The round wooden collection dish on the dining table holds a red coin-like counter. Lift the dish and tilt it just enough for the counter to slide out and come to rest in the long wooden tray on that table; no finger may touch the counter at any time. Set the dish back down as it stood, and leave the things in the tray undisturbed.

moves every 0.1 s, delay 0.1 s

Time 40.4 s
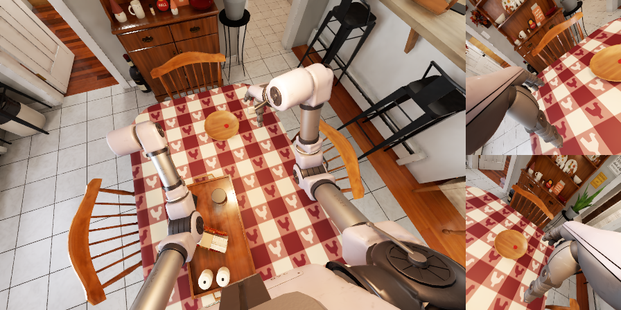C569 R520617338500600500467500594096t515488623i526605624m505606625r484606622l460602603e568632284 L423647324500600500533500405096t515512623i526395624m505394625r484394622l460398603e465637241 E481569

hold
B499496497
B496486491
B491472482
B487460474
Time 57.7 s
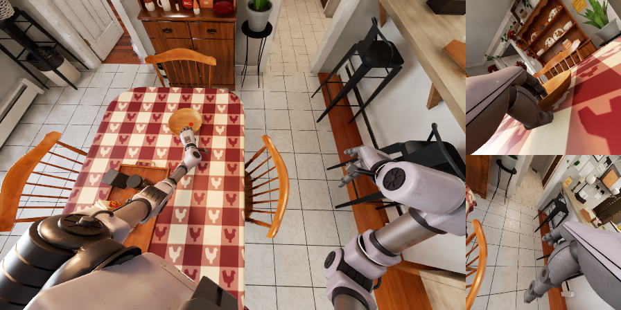C567 R591618289500600500549500587096t515488623i526605624m505606625r484606622l460602603e581632218 L435714376480577561525564427026t515474624i522433625m505432626r487432622l467431609e428649267 E530567

hold
L499500504
L497500508
L496500510t500503500
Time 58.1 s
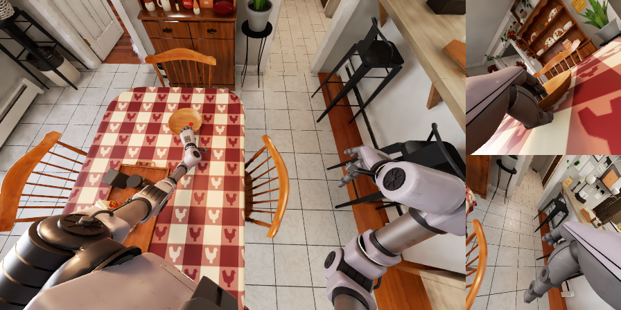C567 R591618289500600500549500587096t515488623i526605624m505606625r484606622l460602603e581632218 L435714377480577561525564427026t515474624i522433625m505432626r487432622l467431609e428648267 E530567

L496500510
hold
hold
Lt500501501
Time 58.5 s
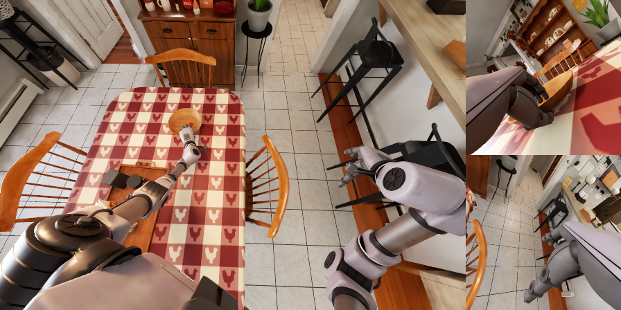C567 R591618289500600500549500587096t515488623i526605624m505606625r484606622l460602603e581632218 L434714380480577561525564427028t515475624i522433625m505432626r487432622l467431609e428647271 E530567

L499500501
hold
hold
Lt500501500
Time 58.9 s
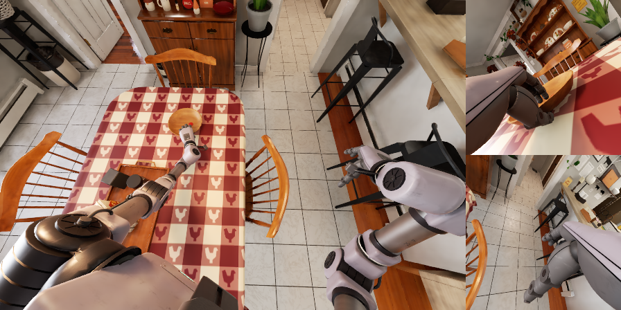C567 R591618289500600500549500587096t515488623i526605624m505606625r484606622l460602603e581632218 L434714380480577560525564427027t515475625i522433625m505432626r487432622l467431609e428647271 E530567

hold
Lt499500500
hold
hold
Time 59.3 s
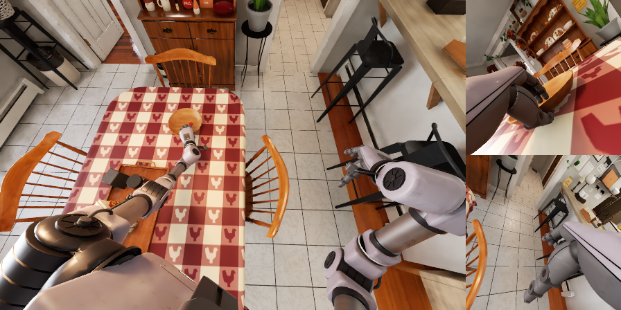C567 R591618289500600500549500587096t515488623i526605624m505606625r484606622l460602603e581632218 L434714380480577560525564427027t515475625i522433625m505432626r487432622l467431609e428647271 E530567

hold
hold
L500500500501501501500t500496500i500503500m500504500r500503500l501503500
Lt500494500i500505500m500506500r500505500l501505500
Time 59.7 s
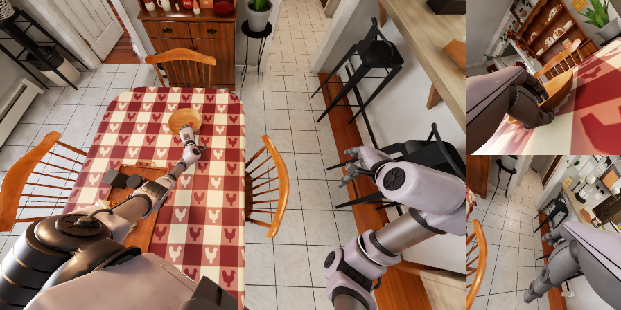C567 R591618289500600500549500587096t515488623i526605624m505606625r484606622l460602603e581632218 L434714380480577561525564427027t515474625i522433625m505432626r487432622l467431609e428647271 E530567

L499500500502500501500t500494500m500506500r500505500l501505500
L500499501503500501500t500499500i500505500m500506500r500505500l501505500
Lt500500499i500505500m500506499r500505500l501505500
L500499501502500501500i500505500m500506499r500505500l501505500
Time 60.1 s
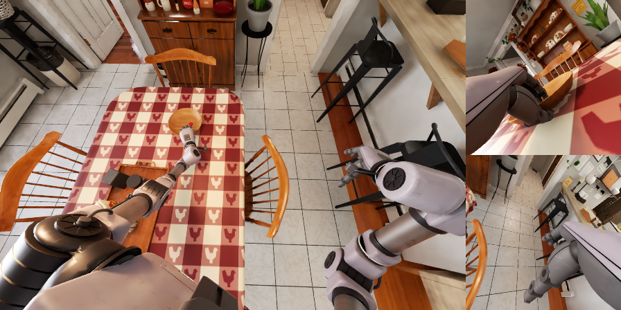C567 R591618289500600500549500587096t515488623i526605624m505606625r484606622l460602603e581632218 L434714380479575563523566429017t515472625i522439625m505440626r488438622l469438609e429647272 E530567

L500500500502500501500i499505500m500506500r500505500l501505500
L500500500502500500500i499505500m500505500r500505500l501505500
L500500500502500500500i499506500m500505500r500506500l501505500
L500499500502500501500t500498500i500503500m500501500r501506500l501505500
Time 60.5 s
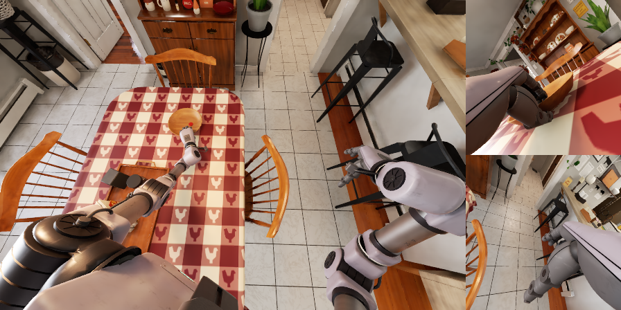C567 R591618289500600500549500587096t515488623i526605624m505606625r484606622l460602603e581632218 L434714380478573565523569431012t515473624i521445626m505447625r488444622l470444609e429646273 E530567

L500500500502500501500t501487497i500505497m500502498r501506500l501505500
L500500500t503473491i499510494m500505496
L500499501502500500500t505462483i499516491m500508495
L500499501502500501500t505465482i499517491m500508496l500504499
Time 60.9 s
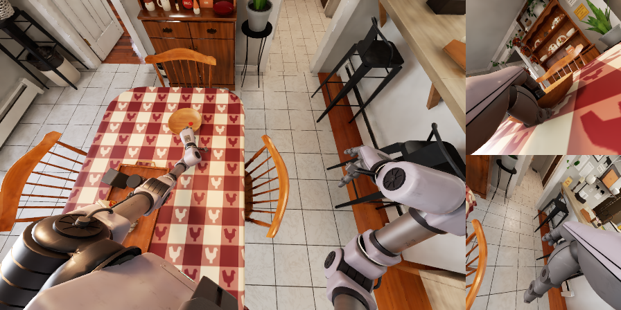C567 R591618289500600500549500587096t515488623i526605624m505606625r484606622l460602603e581632218 L434714380478571567522571433000t515465623i521450623m505451623r489451622l471449610e430646273 E530567

L500499500502500501500t504466482i498519490m500508496r501507497l500505498
L500499500502500500500t504466482m500509496
L499498500502500501500l500504499
L499495499503499501500l500503499
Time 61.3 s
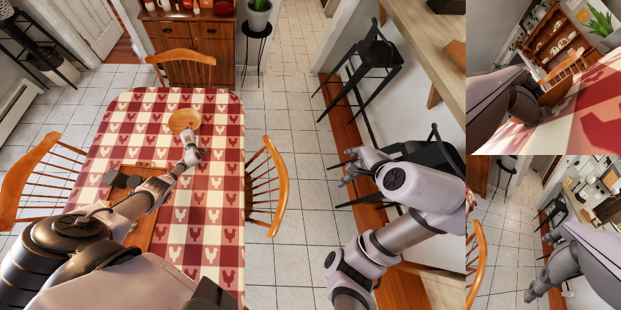C567 R591618289500600500549500587096t515488623i526605624m505606625r484606622l460602603e581632218 L434713381477568570521573435000t515465623i521450623m505451623r489453621l471450609e431646274 E530567

L500489498504499501500
L501482498505500501500
L501476497505500501500
L500473497504499502500
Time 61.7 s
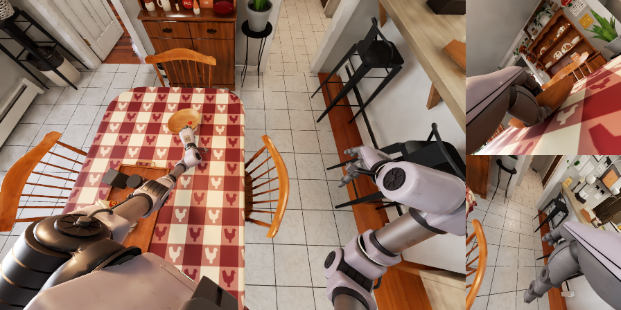C567 R591618289500600500549500587096t515488623i526605624m505606625r484606622l460602603e581632218 L434707380476563574520577440000t516464623i521450624m505453623r489455621l471450609e429647272 E530567

L500470496t504465482i498520490m500506497r500501500l500503499
L500467496503500501500
L499467492
L499465489502499501500
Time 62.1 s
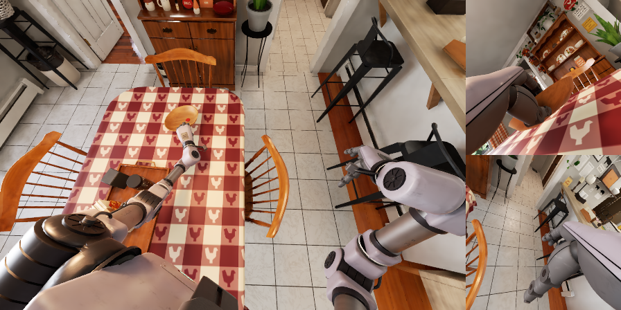C567 R591617289500600500549500587096t515488623i526605624m505606625r484606622l460602603e581632218 L434695378475562574520579441000t516464623i521450624m505453623r489455621l471450609e423649263 E530567

L499464486
L499463483502499501500
L498462480502499501500
L498461478502498501500
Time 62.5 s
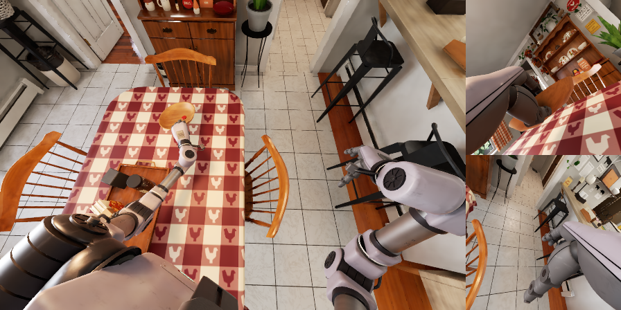C567 R591618289500600500549500587096t515488623i526605624m505606625r484606622l460602603e581632218 L433680371474562574520578441000t516465623i521450624m505453623r489455621l471450609e416650252 E530567

L498460477501498501500
L498459475
L497460474501498501500t503465482i498521489l500502499
L497461474501498500500
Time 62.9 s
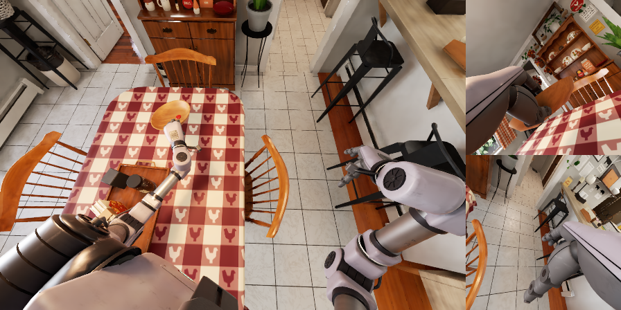C567 R591618289500600500549500587096t515488623i526605624m505606625r484606622l460602603e581632218 L432664360473563572522577441000t516465623i521450624m505453623r489455621l471450609e410649242 E530567

L498470480
L499480488502499501500
L499489495
L500495498
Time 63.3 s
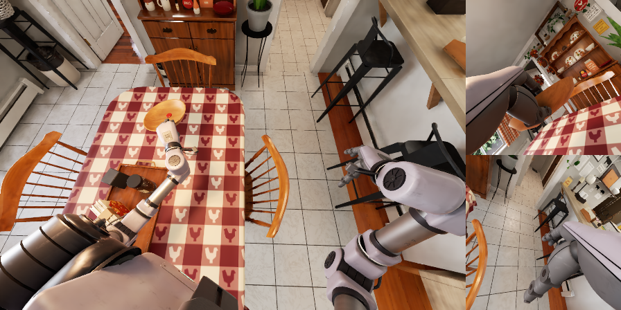C567 R591618289500600500549500587096t515488623i526605624m505606625r484606622l460602603e581632218 L432653352472564572524577441000t516465623i521450624m505453623r489455621l471450609e406648235 E530567

hold
hold
hold
B496497502
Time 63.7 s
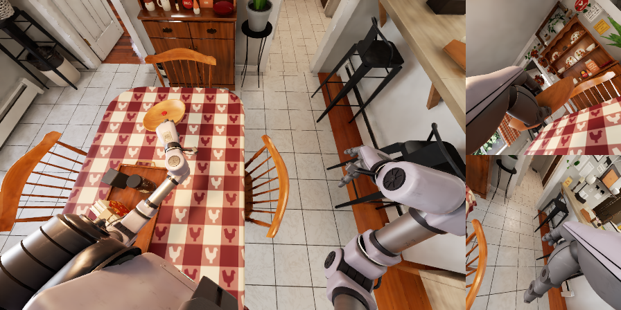C567 R591618289500600500549500587096t515488623i526605624m505606625r484606622l460602603e581632218 L431653352472564572524577441000t516465623i521450624m505453623r489455621l471450609e406648235 E530567

B488493507
Li498521488r500499500l500502499 B479488512
B471483516
B463478520
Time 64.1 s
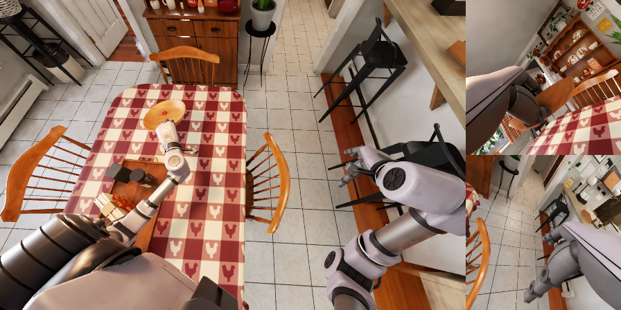C567 R591618290500600500549500587096t515488623i526605624m505606625r484606622l460602603e581632219 L431653352472564572524577441000t516465623i521450624m505453623r489455621l471449609e406648237 E530567

Lt503465482i498520489r500504498l500502499 B457474523
B451470526
L500499499 B448469528
L501498501502500502500 B444466531
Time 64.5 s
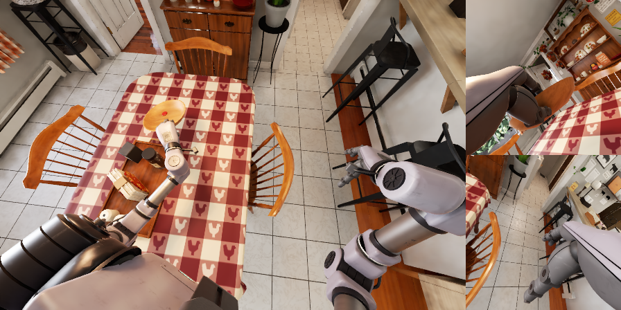C567 R591618289500600500549500587096t515488623i526605624m505606625r484606622l460602603e581632220 L431653352472564572524577441000t516465623i521450624m505454623r489456620l471449609e406648239 E530567

L500499499r500502499l500501500 B444465532
B443465532
B443465532
B445466531
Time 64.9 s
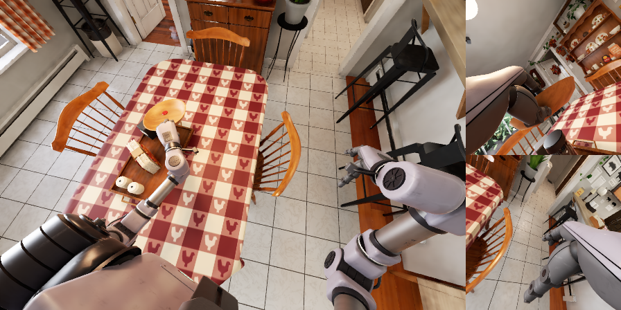C567 R591618289500600500549500587096t515488623i526605624m505606625r484606622l460602603e581632218 L431653352471563572523577441000t516465623i521450624m505453623r489455621l471448609e406648235 E530567

B449468528
B453471526
B459476523
B465480519
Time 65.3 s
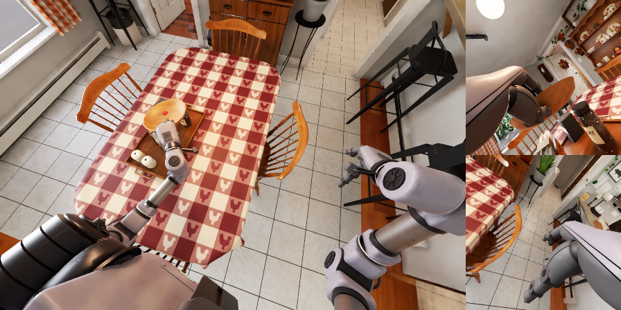C567 R591618289500600500549500587096t515488623i526605624m505606625r484606622l460602603e581632220 L432653352471563572523577441000t516465623i521450624m505454623r489455621l471448609e406648239 E530567

B473484515
B480488511
Lt502465482l500503499 B489493506
L499497502502500501500
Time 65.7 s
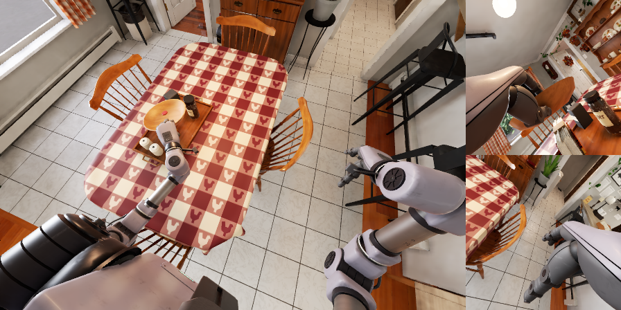C567 R591618289500600500549500587096t515488623i526605624m505606625r484606622l460602603e581632219 L432653352471563572523577441000t516465623i521450624m505454623r489455621l471448609e406648236 E530567

L500497502
hold
hold
hold
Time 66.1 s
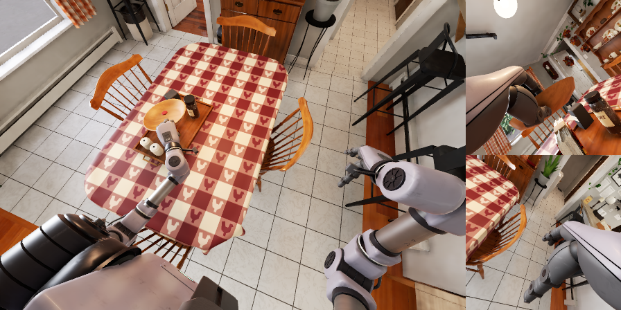C567 R591618289500600500549500587096t515488623i526605624m505606625r484606622l460602603e581632218 L431653352471563572523578441000t515465623i521450624m505454623r489455621l471449609e406648235 E530567

hold
L500499492499500500500
L501499482496500499500
L501501469492500497500
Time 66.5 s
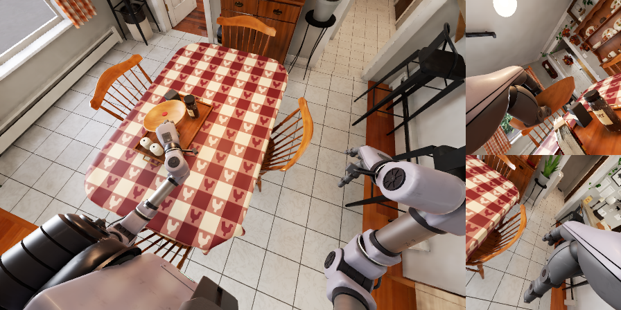C567 R591618289500600500549500587096t515488623i526605624m505606625r484606622l460602603e581632218 L432653349472565571524576440000t515465623i521450624m505454623r489455621l471449609e406648234 E530567

L501501461488500496500
L500502459485500495500
L500503462484499494500
L499503470484499494500
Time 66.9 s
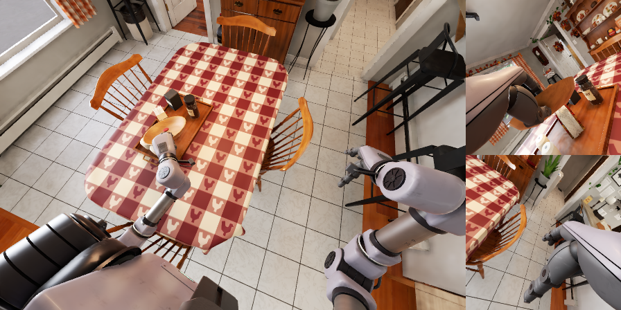C567 R591618289500600500549500587096t515488623i526605624m505606625r484606622l460602603e581632218 L432656332478580555530559425000t515465623i521450624m505453623r489455621l471449609e408647220 E530567

L498503477484499495500
L498503485484499494500
L499504493484499494500
L498505503484497494500
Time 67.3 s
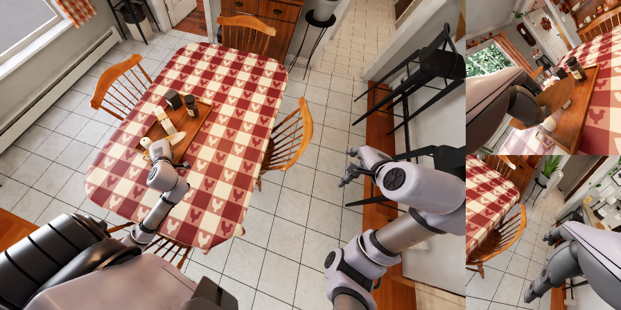C567 R591618289500600500549500587096t515488623i526605624m505606625r484606622l460602603e581632218 L432659322487594533536535414000t515465623i521450624m505453623r489455621l471449609e410647216 E530567

L496505509485495494500
L495505513486494494500t502466483i498521488m500506496r500503498
L494505514487493495500
L493504514488493495500
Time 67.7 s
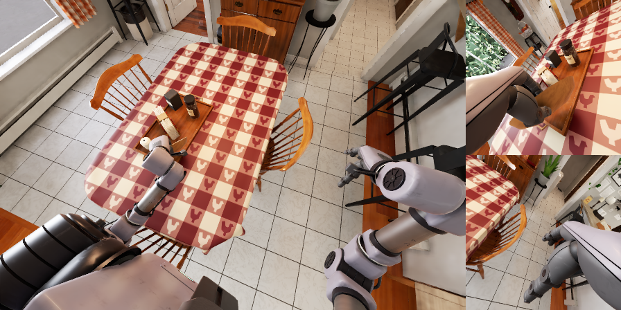C567 R591618289500600500549500587096t515488623i526605624m505606625r484606622l460602603e581632218 L431662325496599509545510411000t515465623i521450624m505453623r489455621l471448609e402646232 E530567

L493502513490494495500
L492500513491495495500
L493499512492496495500
L493499510492497496500
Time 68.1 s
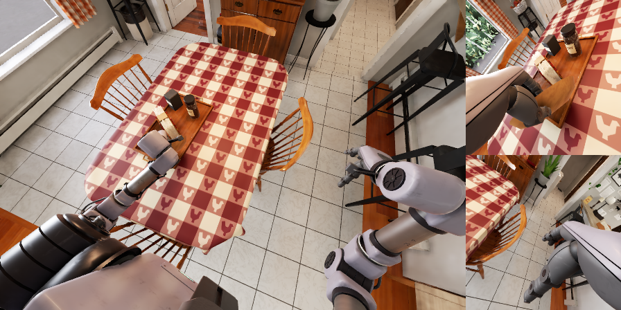C567 R591618289500600500549500587096t515488623i526605624m505606625r484606622l460602603e581632218 L428664330505600493553492415000t515465623i521450624m505453623r489455620l471448609e391639249 E530567

L492498509492497496500
L492497509493497495500
L491497510493498495500
L490498510492498495500
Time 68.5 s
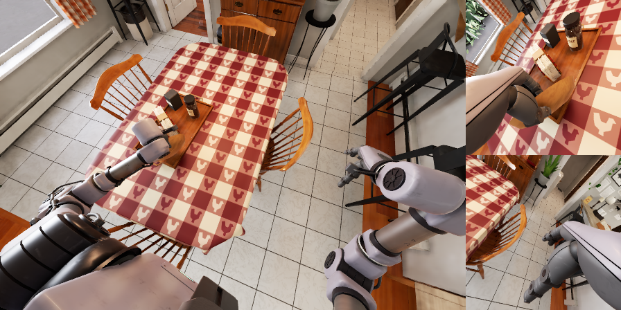C567 R591618289500600500549500587096t515488623i526605624m505606625r484606622l460602603e581632218 L425664333513598482555478419000t515464623i521450624m505453623r489455621l471448609e378625260 E530567

L490498510492498495500
L490498510493498495500
L489498511492497495500
L488498512492498495500e496444528
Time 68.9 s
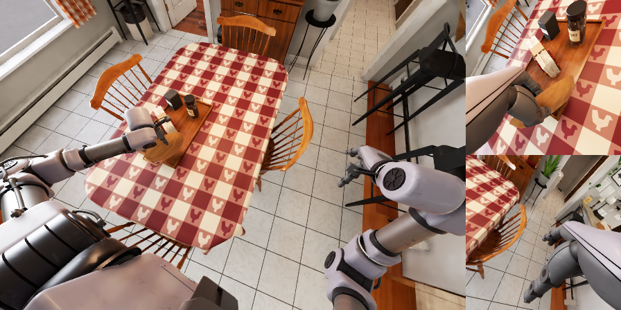C567 R591618289500600500549500587096t515488623i526605624m505606625r484606622l460602603e581632218 L421664337522593471555464425000t515464623i521450624m505453623r489455621l471448609e366599273 E530567

L488498512492498494500e500462520
L487498513491498494500e503499506
L487499514490499493500e506529498
L489500514490500493500e510540497
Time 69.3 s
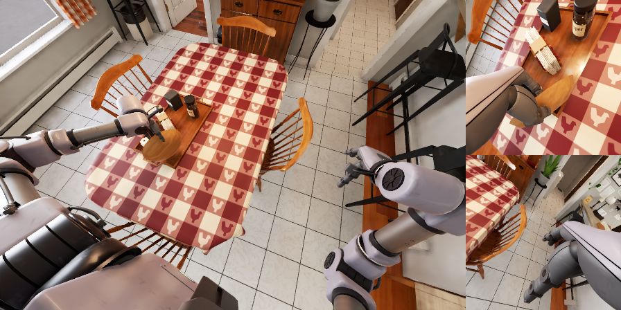C567 R591618289500600500549500587096t515488623i526605624m505606625r484606622l460602603e581632218 L416664342531586460554449432000t515464623i521450624m505453623r489454621l471448609e365586279 E530567

L490500513491501493500m500508495e513537501
L493500509493501495500
L495499505496500497500
L497499503
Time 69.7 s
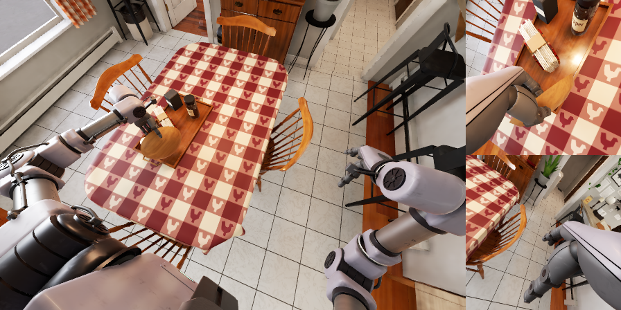C567 R591617289500600500549500587096t515488623i526605624m505606625r484606622l460602603e581632218 L413664346539577450547437439000t515465623i521450624m505452623r489454621l471448609e370600279 E530567

L499499502499500500500
L500499500499500500500
L500498500499500500500
L499497501499500500500
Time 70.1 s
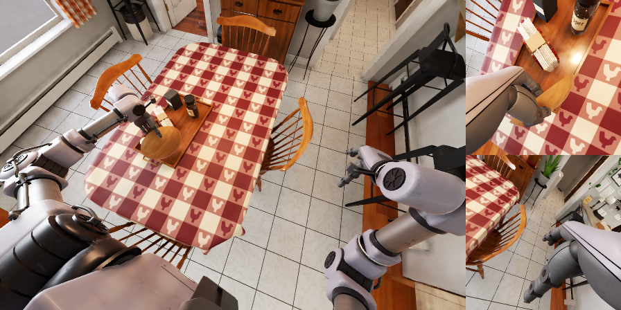C567 R591617289500600500549500587096t515488623i526605624m505606625r484606622l460602603e581632218 L413665346540576449547435440000t514465623i521450624m505452623r489454621l471448609e371602279 E530567

hold
hold
L503499501501500501500
L508499501503500503500
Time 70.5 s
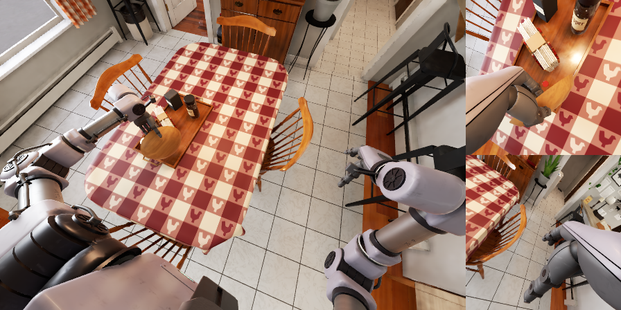C567 R591617289500600500549500587096t515488623i526605624m505606625r484606622l460602603e581632218 L413664346540576449547435440000t514464623i521450624m505452623r489454621l471448609e371602279 E530567

L514498500505501505500
L518498499508501507500
L520498495510501508500
L519499491511501508500
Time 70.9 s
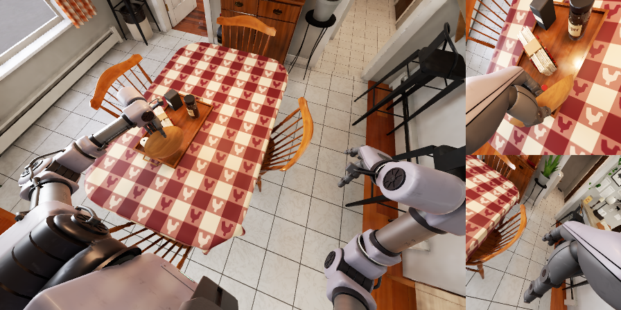C567 R591617289500600500549500587096t515488623i526605624m505606625r484606622l460602603e581632218 L419665346532584457551446433000t514464623i521450624m505452623r489454621l471448609e374609278 E530567

L516500489510502507500
L514500488509502507500
L513500488509502507500
L511500489509503506500
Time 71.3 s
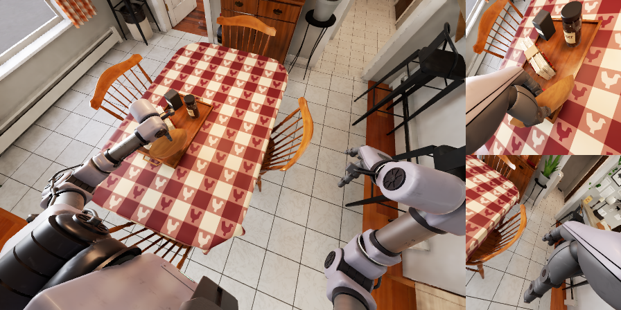C567 R591617289500600500549500587096t515488623i526605624m505606625r484606622l460602603e581632218 L426665342522593470555463425000t515464623i521450624m505453623r489454621l471448609e379621271 E530567

L510500488508503506500
L508499489508502506500
L508499489509502506500t504467483i498522487l501503499
L506499489509503507500
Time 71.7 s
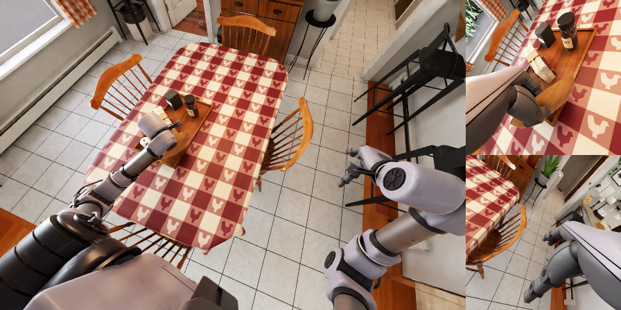C567 R591617289500600500549500587096t515488623i526605624m505606625r484606622l460602603e581632218 L430666337513598482554478419000t515465623i521450624m505453623r489455620l471448609e388633262 E530567

L505498488509503507500
L505496487510503507500
L503493485511504507500
L503490483512505507500
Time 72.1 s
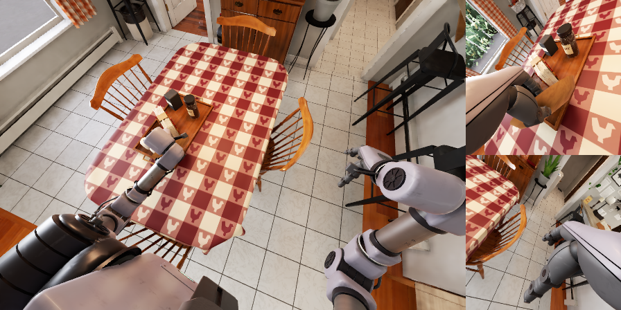C567 R591617289500600500549500587096t515488623i526605624m505606625r484606622l460602603e581632218 L432666332503600496551495414000t515465623i521450624m505453623r489455620l471448609e399644250 E530567

L501488482514506508500
L501486482514505508500
L500486484515504508500
L500486488517504508500
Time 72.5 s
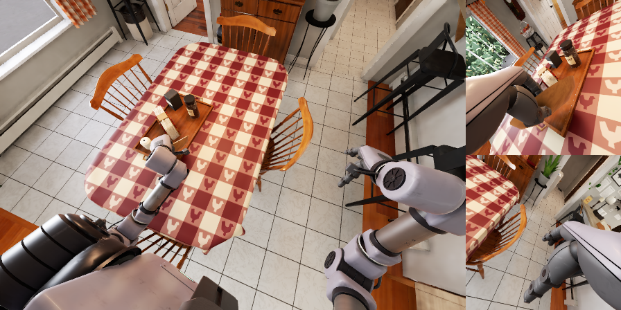C567 R591617289500600500549500587096t515488623i526605624m505606625r484606622l460602603e581632218 L432661325492599515544517412000t515465623i521451624m505453623r489455620l471448609e407648233 E530567

L500488496517504508500
L500490505517503508500
L500492514517502508500r500502499
L500493521518502508500
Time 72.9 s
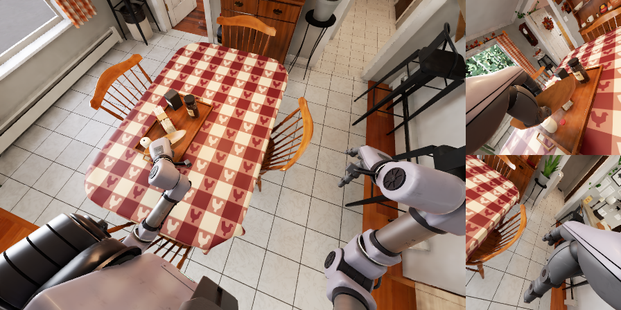C567 R591617289500600500549500587096t515488623i526605624m505606625r484606622l460602603e581632218 L432657325483590539536543417000t515465623i521451623m505454623r489455620l471448609e412648217 E530567

L500493529518502507500
L500494535518502507500
L500495540517501507500
L500496540516501507500
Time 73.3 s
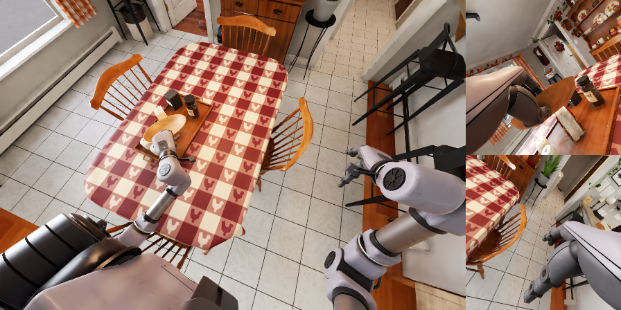C567 R591617289500600500549500587096t515488623i526605624m505606625r484606622l460602603e581632218 L432654339476576560528565430000t515465623i521451623m505454623r489455620l471448609e408648223 E530567

L499496532512501505500
L499497521508500503500
L499498510505500502500
L500498503
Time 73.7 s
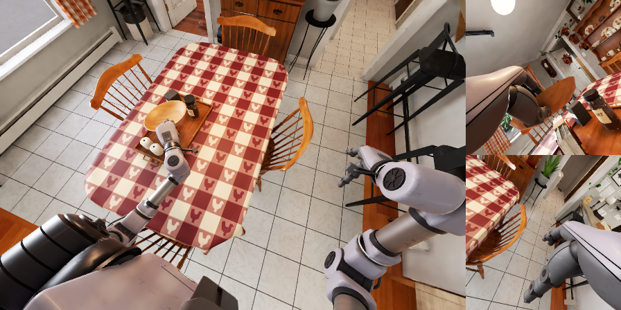C567 R591617289500600500549500587096t515488623i526605624m505606625r484606622l460602603e581632218 L432653352472565571524576440000t515466623i521451623m505454622r489456620l471448609e406648235 E530567

hold
L500498500502500501500
Lt503465483m500505497r500501500
hold
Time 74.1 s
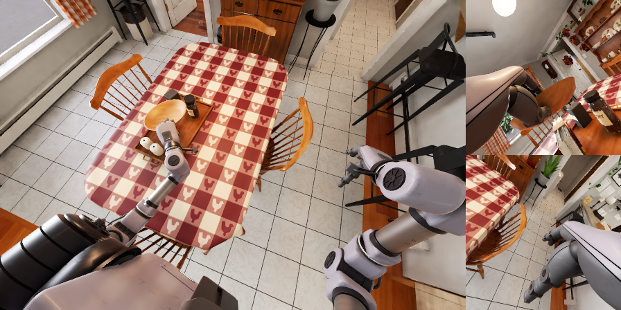C567 R591617289500600500549500587096t515488623i526605624m505606625r484606622l460602603e581632218 L432653352472564572524577440000t515466623i521451623m505454622r489456620l471448609e406648235 E530567

hold
hold
hold
L500497501502500501500
